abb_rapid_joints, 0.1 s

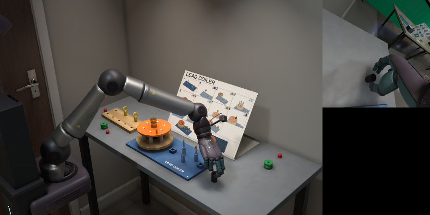R joints 33 44 -3 72 -40 60 94, 493 -431 849, 0 0 -100, -34 -94 0, 33, tips 15 22 124, 24 71 125, 7 70 125, -10 40 66, -22 39 59. Torso joints 543. Base. Camera -463 -1225 1733, 59 68 -44, 74 -68 -5
MoveAbsJ [33.2,43.8,-2.9,72.3,-39.6,59.8,94.0], vmax, fine, tool0;
g_MoveTo 33.4;
Set_thumb [14.9,22.2,124.0];
Set_index [23.6,70.9,124.9];
Set_middle [6.6,70.2,125.2];
Set_ring [-9.6,40.4,65.8];
Set_little [-21.6,39.2,59.4];
Set_torso [543.1];
Set_base [0.0,0.0,0.0];

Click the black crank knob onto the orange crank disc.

MoveAbsJ [33.0,44.8,-3.3,73.0,-39.9,58.3,95.1], vmax, fine, tool0;
g_MoveTo 27.3;
Set_thumb [14.9,25.6,124.0];
Set_index [23.6,68.1,124.9];
Set_middle [6.6,65.3,125.2];
Set_ring [-9.7,40.5,65.9];
Set_little [-21.5,39.2,59.5];
